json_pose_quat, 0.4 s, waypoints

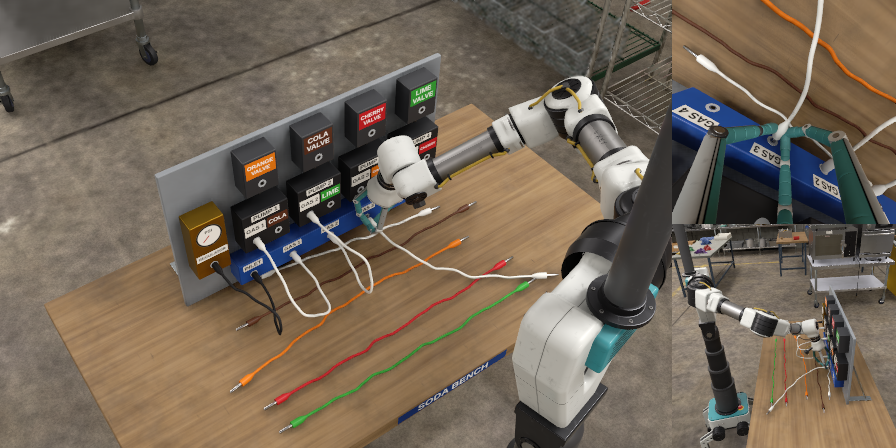R 652 -292 69, 30 -6 -95, 19 98 0, 5, tips 0 -16 197, 3 5 197, -3 4 197. Base. Camera -214 737 1492, 47 -50 -73, -73 -68 -1
{"arm": {"position": [0.652, -0.292, 0.069], "rotation": [0.155, 0.093, 0.983, -0.016], "gripper": 0.005, "thumb": [0.000, -0.016, 0.197], "index": [0.003, 0.005, 0.197], "middle": [-0.003, 0.004, 0.197]}, "base": [0.000, 0.000, 0.000]}

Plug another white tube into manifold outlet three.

{"arm": {"position": [0.650, -0.293, 0.069], "rotation": [0.180, 0.092, 0.979, -0.020], "gripper": 0.009, "thumb": [0.000, -0.019, 0.198], "index": [0.005, 0.004, 0.197], "middle": [-0.005, 0.003, 0.197]}}
